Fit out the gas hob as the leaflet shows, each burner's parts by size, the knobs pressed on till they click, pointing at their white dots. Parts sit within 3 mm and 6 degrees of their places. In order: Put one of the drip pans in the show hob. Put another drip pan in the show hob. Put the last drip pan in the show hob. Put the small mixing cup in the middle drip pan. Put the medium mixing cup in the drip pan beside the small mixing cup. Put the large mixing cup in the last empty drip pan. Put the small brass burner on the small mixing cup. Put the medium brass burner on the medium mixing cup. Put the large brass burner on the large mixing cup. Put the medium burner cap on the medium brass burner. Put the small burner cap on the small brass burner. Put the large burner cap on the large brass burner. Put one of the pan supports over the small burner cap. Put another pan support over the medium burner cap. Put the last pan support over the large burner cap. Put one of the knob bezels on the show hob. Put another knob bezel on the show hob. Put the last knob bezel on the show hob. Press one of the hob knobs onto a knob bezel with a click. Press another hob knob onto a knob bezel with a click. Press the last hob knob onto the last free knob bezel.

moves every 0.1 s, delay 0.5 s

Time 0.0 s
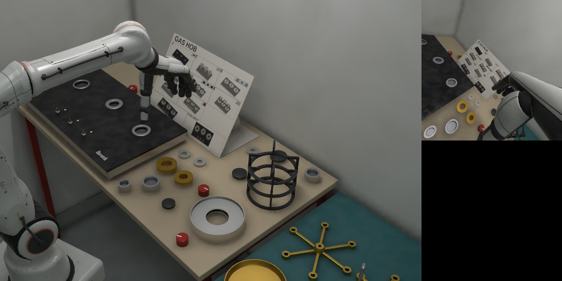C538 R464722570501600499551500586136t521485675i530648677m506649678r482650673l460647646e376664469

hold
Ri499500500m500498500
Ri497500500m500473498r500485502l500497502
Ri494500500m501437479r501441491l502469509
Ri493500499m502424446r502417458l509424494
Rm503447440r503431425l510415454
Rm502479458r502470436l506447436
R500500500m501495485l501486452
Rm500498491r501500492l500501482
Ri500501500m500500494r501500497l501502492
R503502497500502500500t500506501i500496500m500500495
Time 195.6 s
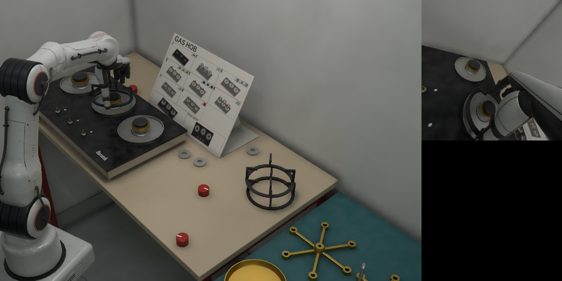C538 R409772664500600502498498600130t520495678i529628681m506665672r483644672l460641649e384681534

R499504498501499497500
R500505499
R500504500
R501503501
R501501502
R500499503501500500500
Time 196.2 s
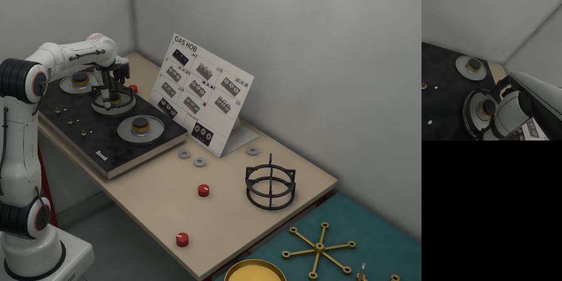C538 R409773663503600504497497600130t520495678i529628681m506665672r483644672l460641649e383681533

R500500501503500500500
R500502499505500500500
R500503496506500500500
R500503496506500500500
R500502496505500500500
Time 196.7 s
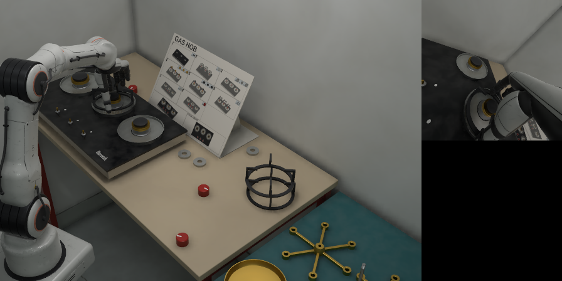C538 R409776664504600504496497600130t520495678i529628681m506665672r483644672l460641649e383681535

R500503496504500500500t499513502m501483503
Rt500506501m500493502l500501500
Rt500500501m500501500
Rt500499500i500501500m500501499r500501500
Rt500499500i500502500m500501498r500502500l500501499
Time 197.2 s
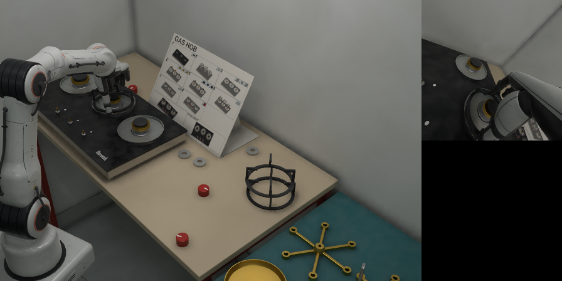C538 R409778665505599512496488599130t520495678i529628681m506665672r483644672l460641649e383680532

Ri500503500m500500498r500503500l500502499
Rt500498499i500504500m500502497r500505500
Rt500486493i500520494m500505493r500513495l500512493
Rt500477489i500525490m500508489r500516492l501512492
Rt504478489i500526488m500509489r500509493l501515489
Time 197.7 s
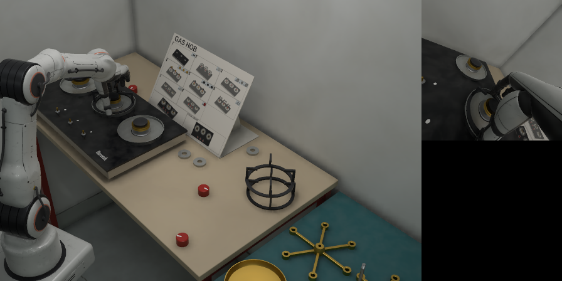C538 R409779664505599515496485599136t521491677i529628681m505668671r483644672l460642649e383680531

Rt499488493i500517490m500504495r500509493l500510492
Rt497497497i500510494m500499501
Rt499499498m500495504r500505497l499505496
Rt501500499m500495504r500502499l499504497
Rm500495504
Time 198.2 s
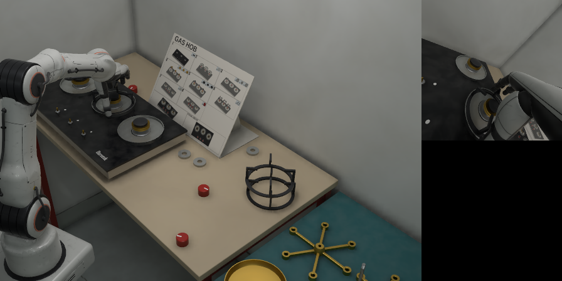C538 R409779664505599515496485599136t521478671i529648676m505673662r483658668l460653642e383680531

Ri500501500m500496504
Rm500496504
Rm500496504
R501492498m500497502
R501481498
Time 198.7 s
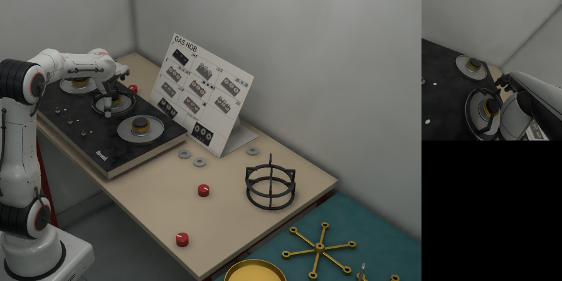C538 R409779664505599515496485599136t521467664i530666665m505674660r482667661l461662635e383680531

R507474494500503500500
R516474487500506500500
R528479478500509500500
R538487470500513500500
R544494467500515500500
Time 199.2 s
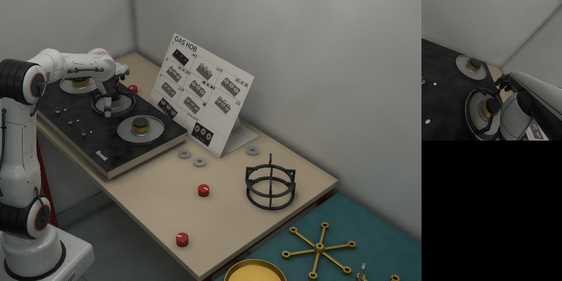C538 R409778664505599515496485599136t521467664i530667665m505668666r482667661l460663634e383680531

R546496466500515500500
R545498466499515500500
R545498465499516500500
R546499466499516500500
R546499466499515499500
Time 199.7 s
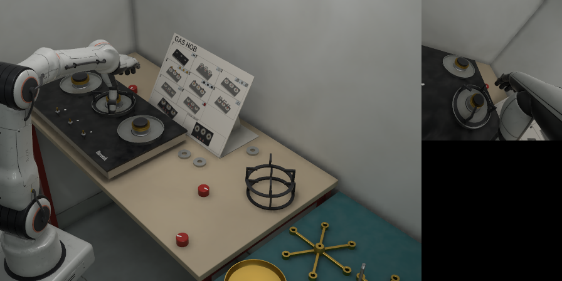C538 R420767655506599515510484598136t521467664i530667665m505667666r482668661l460663634e381677521

R546499466499515499500
R545499466499515499500
R546500465499516499500
R545499466499515499500
R545499467499515499500
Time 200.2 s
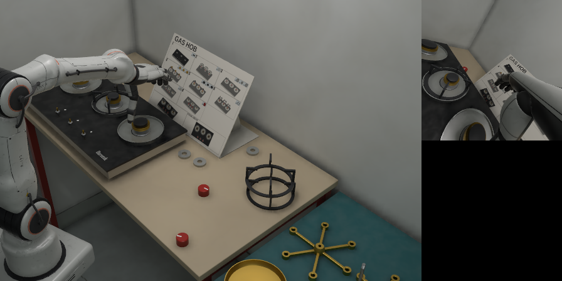C538 R445766637509599514538484591136t521467664i530667665m505667666r482668661l460663634e379676513

R546499466499516499500
R545499466499516499500
R545499466499515499500
R546499466499515499500
R546499466499516499500
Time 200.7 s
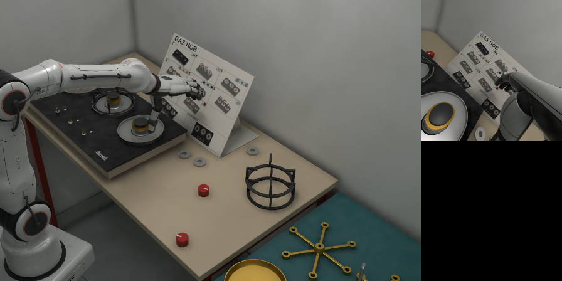C538 R469765619511599511563484576136t521467664i530667665m505667666r482668661l460663634e379676510

R546499466499516499500
R545499466499515499500
R545499466499515499500
R545499466499516498500
R544500468500515498500
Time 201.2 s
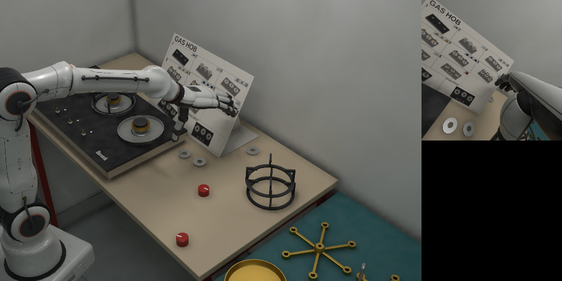C538 R494765601513599508582485555136t521467664i530667665m505667666r482668661l460663634e384676512

R543501469500515499500
R539502471499514499500
R534503474499512498500
R527503480499509498500
R519504486499507498500
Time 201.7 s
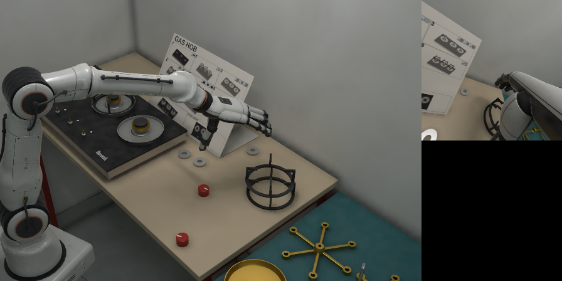C538 R519764582514599504595485529136t521467664i530667665m505667666r482668661l460663634e393678516

R513504490499505499500
R507504494
R504502497500501499500
R501500498
R500500499
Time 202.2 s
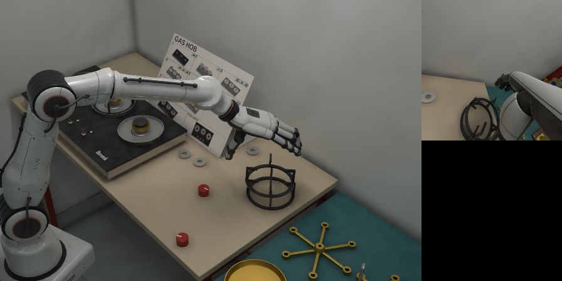C538 R539766568515599501599485506136t521467664i530667665m505667666r482668661l460663634e405682519

hold
hold
hold
hold
hold
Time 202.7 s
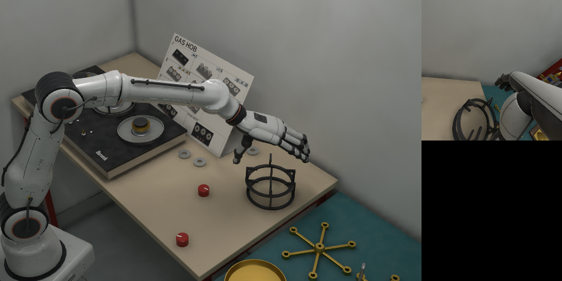C538 R543768564516599500599484501136t521467664i530667665m505667666r482668661l460663634e408684519

R498499500
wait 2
R496504500
R494509500
R495513500
R497516499
R498519499
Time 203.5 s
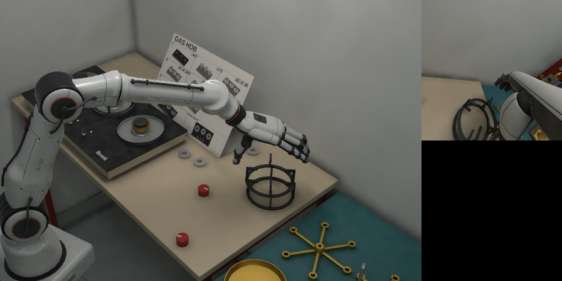C538 R543768564516599500599484501136t521467664i530667665m505667666r482668661l460663634e408683519

R499518499
R499514500
R499510500
R499506500
R500504499
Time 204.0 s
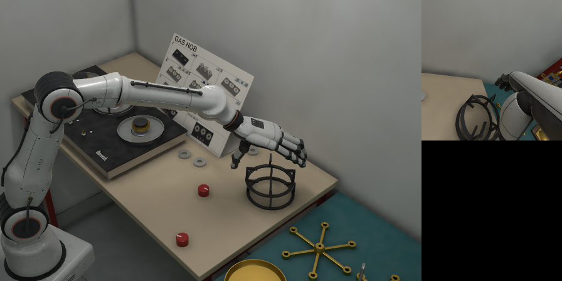C538 R541774564516599500599484501136t521467664i530667665m505667666r482668661l460663634e408684520

hold
hold
Rt500502502i500496503m500498502r500498502l500496503
Rt500508506i500491507m500492506r500492506l500491507
Rt500511508i500487509m500488509r500488508l500487509
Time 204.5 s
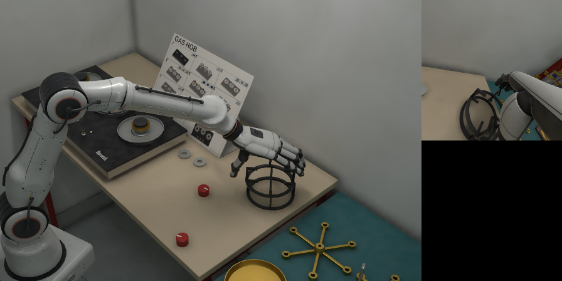C538 R541781565516599500599484501136t521467664i530667665m505667666r482668661l460663634e411685521

Rt500510506i500486508m500488508r500488508l499489507
Ri500485506m500502498r500488506l499490506
Rt500507504i500485504r500488504l499495503
R499499500t500503502r500488502l500496502
Rt501498498i500495500r500489500
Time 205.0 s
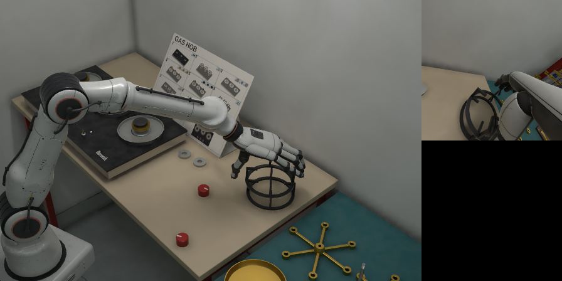C538 R542782564516599500599484501136t521470666i530663669m505664669r482665663l461656640e411685521

Ri500497499r500496500
Ri500497500r500496500
Rt500506502i500501500m500499500r500507500l499507497
Rt500515505i500497501m500496501
Rt500523506i500493501m500494501
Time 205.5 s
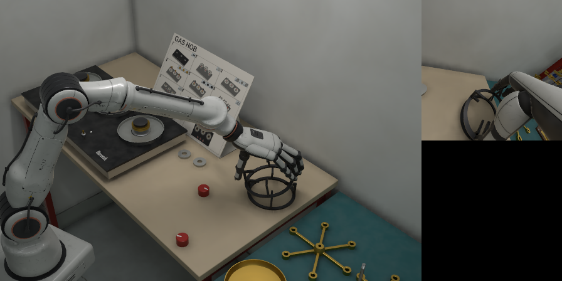C538 R541782564516599500599484501136t521480674i529640679m505662670r483644673l460639650e411685521

Rt500523505i500489502m500494501
Rt500519504m500496501l500502499
Rt500517504i500492500m500488506r500498500l500501500
Rt500513503r500493500l500496502
Rr500492500l500494503
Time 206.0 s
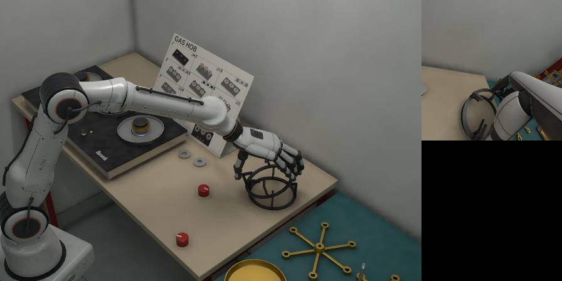C538 R541782564516599500599484501136t522481673i529638678m505661670r483644673l460642649e411685521

Rt500505500m500497502r500494500
Rt500505499m500495503
Ri500493499r500495500l501497501
Rt500503499i500492499m500495501l501496502
Rt500497499i500498499m500500499r500499500l500499500
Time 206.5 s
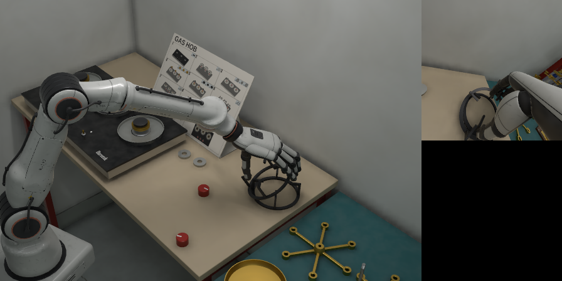C538 R542782564516599500599484501103t521511680i529622680m505648676r483643673l460642649e411685521

Rt498478497i500520497m500510495r499514497l499512494
Rt500457490i500536493m500520491r500528492l500520489
Rt503455486i500540490m500515492r500524492l501522486
Rt503471489i501530490m500515493r500516493
Rt498487493i501516493m500508496r500510495l499510492
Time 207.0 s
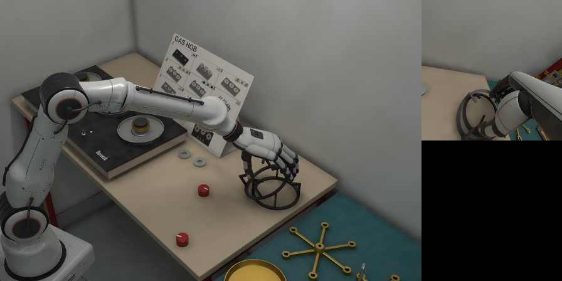C538 R542782564516599500599484501088t522519679i529616679m505642679r483633673l461635652e411685521

Rt498496497r500506497
Ri500502499
hold
hold
R499492500
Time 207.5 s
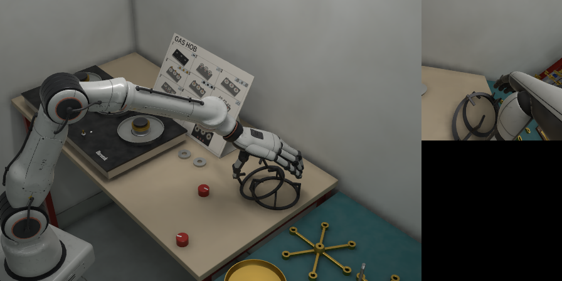C538 R542782564516599500599484501136t524470667i530660669m505661669r482661664l461658638e411685521

R499483500
R499473500
R498469499
R498469500
R499473500
R499481500
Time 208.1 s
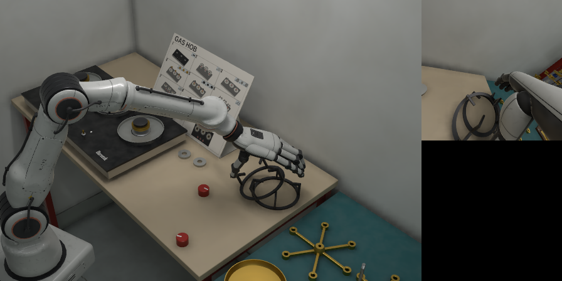C538 R542781564516599500599484501136t522467664i530666665m505666667r482667661l460663634e410685521

R499488499
hold
R500497499
hold
R499499500
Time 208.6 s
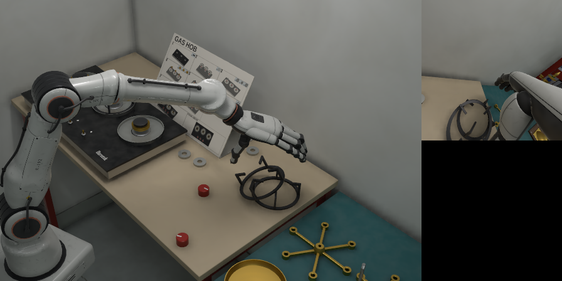C538 R541766565516599500599484501136t522467664i530666665m505667667r482667661l460664634e406683519

hold
Rt500502502i500498503r500498501
Rt504506505i502491507m502495503r499474504l501489508
Rt498512509i503485510m503489508r501415489l504446518
Rt499516509i503491506m503485510r503399452l509403493
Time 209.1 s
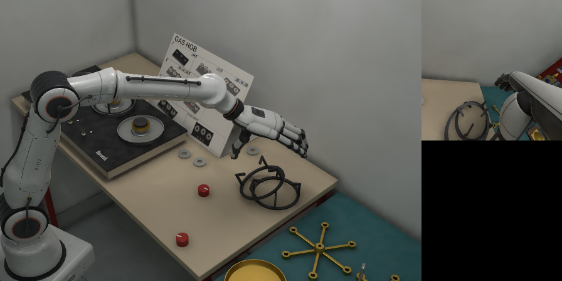C538 R541763564516599500599484501136t522467664i530666665m505667667r482667661l460664634e406682519

Rt499512506i502490505m502488508r503429433l509410447
Rt500506502r502476449l505453437
Rt500502501l502492461
Rm500499500r501500493
Rl501501496
hold
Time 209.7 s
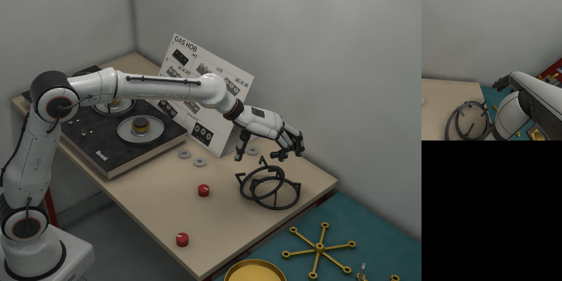C538 R541763564516599500599484501136t521481674i533654675m508654676r484567631l467580641e406682519

Rr500500499
R499499499499498500500t500509502i500493501m500495500
R500500499498493500500t500515502i500487501m500489500
R501501499496488500500t500515501i500487500m500488500
R501502499494482500500t500510500i500490500m500488500
R501502499492479499500t500508499i500489500m500488500
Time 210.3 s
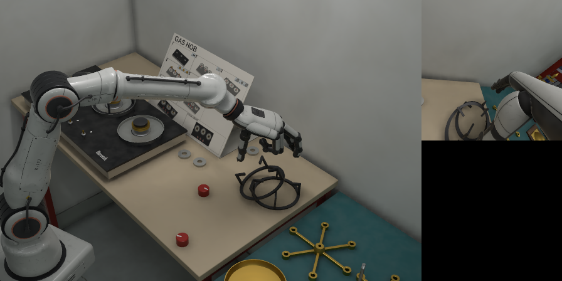C538 R541763564516599500599484501136t521484675i534648677m509649678r486557594l470556585e406682519

R501502499492478498500t500510500i500488500m500488500
R500502499493478497500t500511500i500489500m500488500
R500502498494478497500t500511500i500489500m500488500
R500502499494479497500t500509500i500488500m500488500
R501502498494479496500t500509500i500488500m500488500
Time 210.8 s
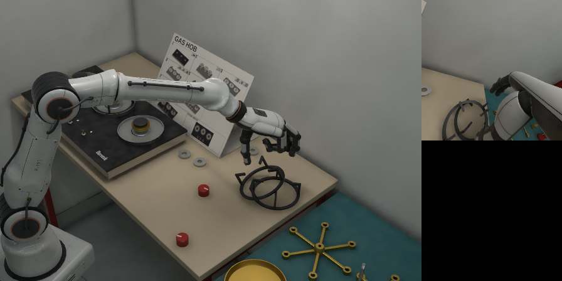C538 R542764564516599495596485524109t522502677i534631678m509634678r486557594l470556585e407683518

R500502498495479495500t500509500i500488500m500488500
R499503498496480495500t500509500i500487500m500488500
R499503498496480495500t500510500i500487500m500488500
R500502498496480494500t500510500i500487500m500488500
R500502497496481494500t500511500i500494500m500489500
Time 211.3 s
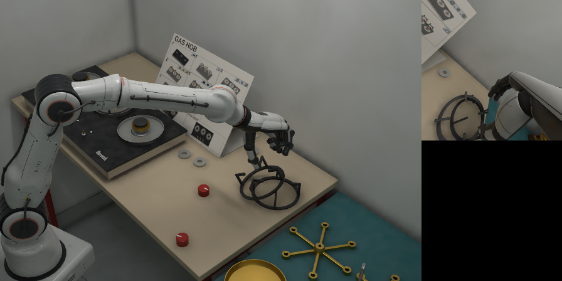C538 R543766563525596488577487562073t522518677i534611678m509614678r486557594l470556585e409683516

R499502497497485496500t500511500i500496500m500494500
R500501498499489497500t500501499i500497499m500499499
R500501499500492498500t500507498i499495498m500495498r500500498l500500498
R499500499500496499500t500503500i500499500m500499500r500499500l500499500
R499500499500498500500t500505500i500499500m500499500r500500499
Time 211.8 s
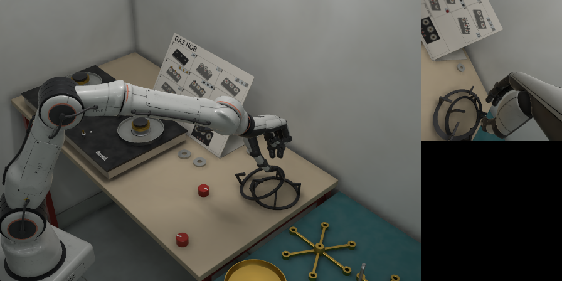C538 R544767563540591491546489588038t522533677i534591678m509594678r486557594l470556585e411684514

Rt501511498i499496499m500496499r500501497l501500497
Rt500501500i500501500m500501500r500501501l501500500
R498499500i500503501m500502501r500500502l500500501
Rm500503501l500500502
hold
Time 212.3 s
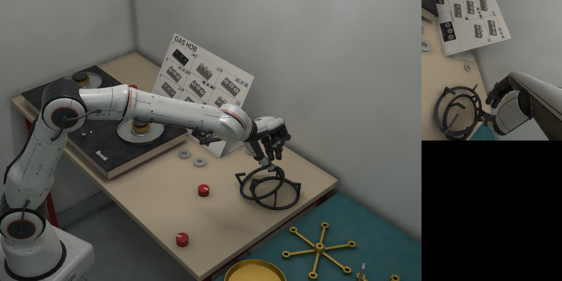C538 R545768562545589495531489595023t522543676i534587678m509588677r486557593l470555584e413684512

R498500500
R497503501
R495507501499499500500
R496510501
R498511500
R501511499500499500500
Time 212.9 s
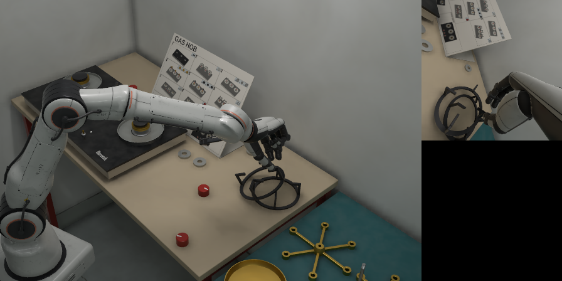C538 R545769562544589496530489595023t522545676i533588678m509589678r486557594l470555585e413685512

R503508499
R502505499
hold
R499500500
hold
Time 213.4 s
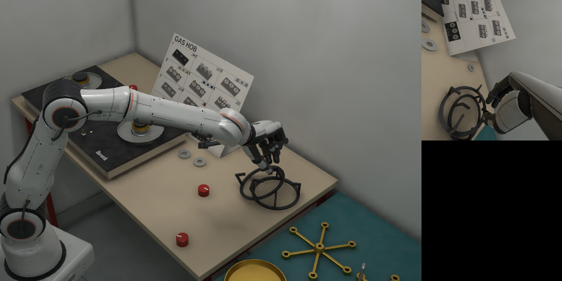C538 R543773563544589495529490595023t522544676i533588678m509589678r486557594l470555585e413685513

hold
Rt500504500i500496500m500497500
Rt500505500i500495500m500495500
Ri500494500
Rt500504500i500494500m500495500
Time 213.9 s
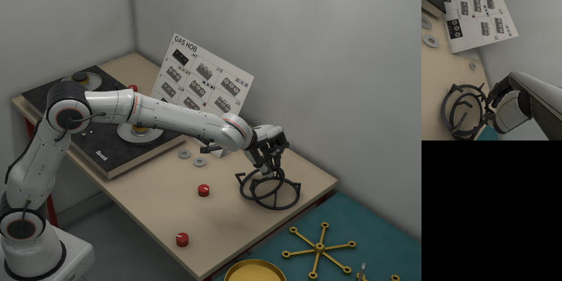C538 R545776562544589496529490595023t522544676i533588678m509589678r486557594l470555585e415686513

Rt500503500i500494500m500495500
Rt499503500i500494500m500495500
Rt499504500i500494500m500495500
Rm500495500
Rt500499500i500499499m500495500
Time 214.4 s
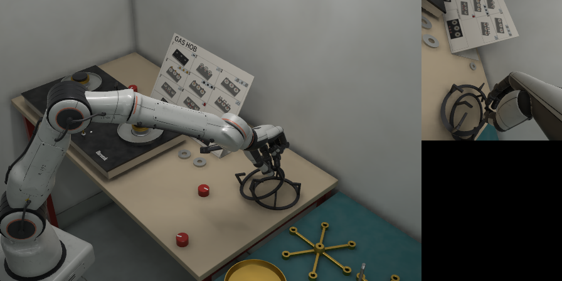C538 R545776563544589496529490595013t522549676i534583678m509584678r486557594l470555585e415686513

Rt501509497i498493497m500497498r500500499l500500499
Rt502524491i497487495m499492495r500500496l501501497
Rt504536485i496482493m499487492l501501496
Rt504536484i495481492m499486492r500500496l501501496
Rm499485492r500500496l501501496
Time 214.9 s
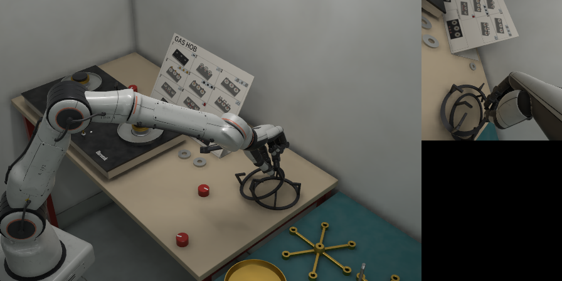C538 R545776563544589496529490595003t521552677i534576679m509577678r486557594l470555585e415686513

Rt504535485i495481492m498485492r500500496
Rr500501496l500501497
Rr500501496l500501497
R499497499
R499492499r499501496l500501497
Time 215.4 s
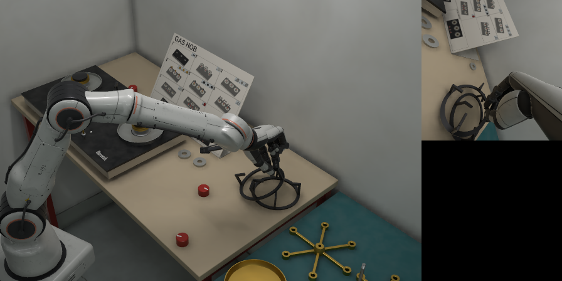C538 R545776563544590496529490595000t522554676i533575678m510575677r486557589l470556580e415686513

R499485500
R499477500
R495474502r500502498l500501498
R486474508500499502500
R475478516500498505500
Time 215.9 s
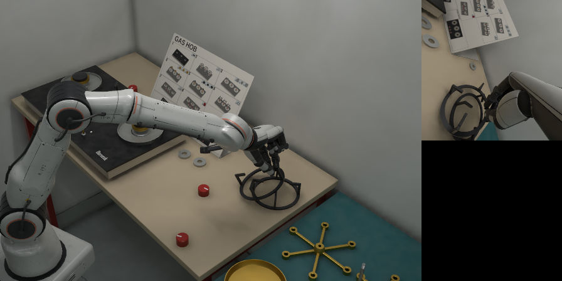C538 R545776562544590496529490595000t522554676i533575678m510575677r486558583l470558575e415686513

R467481522501497506500
R462485526501496507500
R460487527500496508500
R459488528500496508500
R458490528501495508500
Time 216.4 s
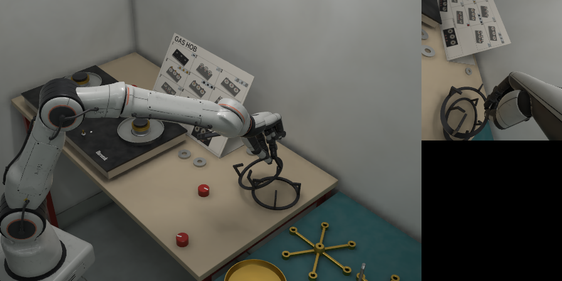C538 R541764565543590496528491596000t521554676i533575678m510575677r486560580l469560572e411684512

R457492529501495508500
R458492529500496509500
R458492529500496509500
R458492529500496509500
R458492528500495509500
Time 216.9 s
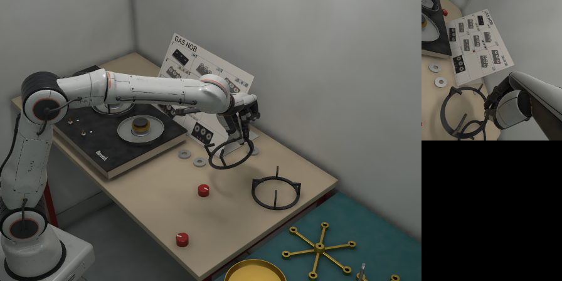C538 R520758580532595499522493597000t522554676i534575678m510575677r486560579l469560572e402680514

R459492528501495509500
R459492529501496509500
R458493529500496509500
R458492529500496508500
R457492529500497506500
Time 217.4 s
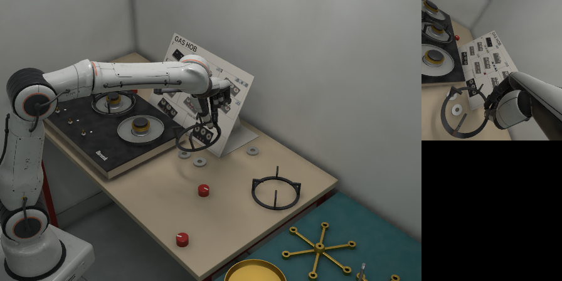C538 R496754596518598501515496599000t522554676i534575679m510575677r486560579l469560572e394678515

R456492529500498504500
R455493529
R460500526
R473516517
R487530508
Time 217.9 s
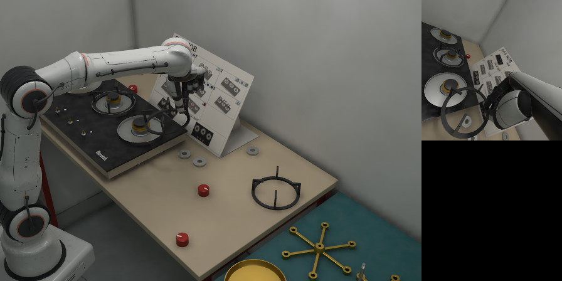C538 R474751612504600502508498600000t522554676i534575679m510575677r486560579l469560572e391678516

R496531502
R499523500
R500515499
R500508498
R500503498
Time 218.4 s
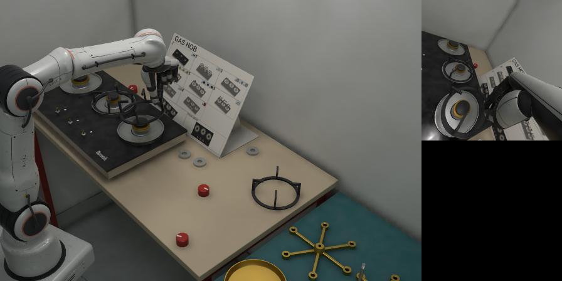C538 R454755625503600501507499600000t522554676i534575679m510575677r486560579l469560572e385677516

hold
hold
hold
hold
hold
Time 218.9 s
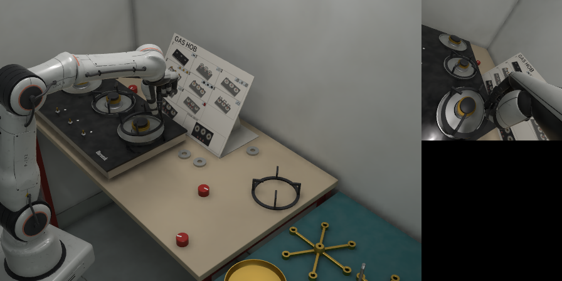C538 R453765626502600501507498600000t522554676i534575679m510575677r486560579l469560572e386677518

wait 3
R499499500501500501500
R499501500502500499500
R498504499503499498500
R498504499503499498500
R499504499
R499504499
R498504499
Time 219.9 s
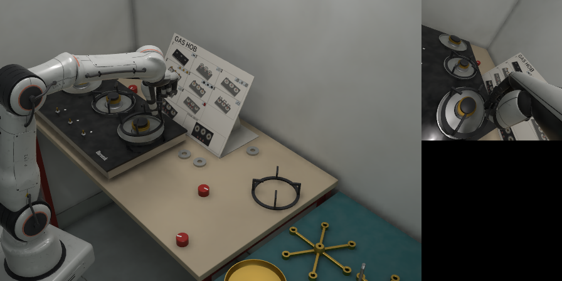C538 R453765626502600503507497600000t522554676i534575679m510575677r486560579l469560572e386677518

R497502500
R495500500
R496499499500500501500
R499501499500500503500
R502503499501500504500
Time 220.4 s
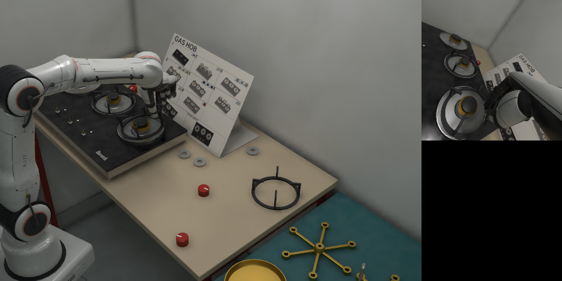C538 R453768626505600505506494600000t522554676i534575679m510575677r486560579l469560572e385677517

R503504499501500505500
R503503499500500505500
R503503499500500505500
R503504498500501504500
R503504498501501504500
